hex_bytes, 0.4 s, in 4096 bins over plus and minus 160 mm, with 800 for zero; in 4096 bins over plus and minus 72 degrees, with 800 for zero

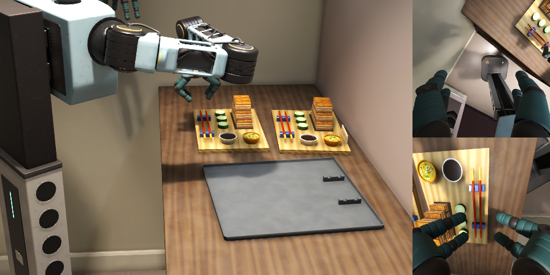R -11 675 1704, 12 99 1, -99 12 -7, 42, tips 19 -30 114, 19 29 114, -19 29 114, -19 -29 114. L -265 454 1900, 0 100 0, 65 0 -76, 112, tips 19 66 131, 19 -66 131, -19 -66 131, -19 66 131. Base. Camera 789, 1 43 90, 100 -2 0

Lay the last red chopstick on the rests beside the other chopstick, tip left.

88591366776D7FA7FF9B9800800800800800800800800800800800800800800800800800800000800800800800800800800800800800800800800800800
